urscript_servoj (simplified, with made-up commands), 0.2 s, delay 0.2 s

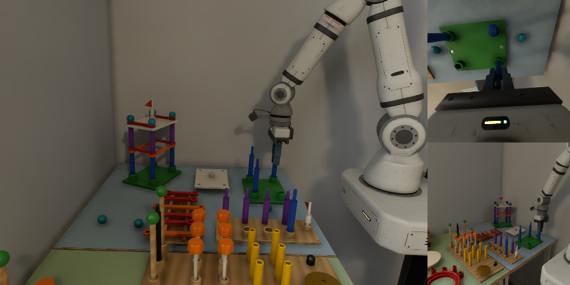R joints 22 13 138 0 30 -23, 376 -127 81, 0 0 -100, 2 -100 0, 15. Torso joints 404. Camera 585 856 433, 0 -96 -29, -100 -1 4
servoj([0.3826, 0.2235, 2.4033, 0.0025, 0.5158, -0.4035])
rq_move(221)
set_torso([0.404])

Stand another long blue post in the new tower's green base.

servoj([0.3826, 0.2263, 2.4039, 0.0026, 0.5124, -0.4036])
rq_move(186)
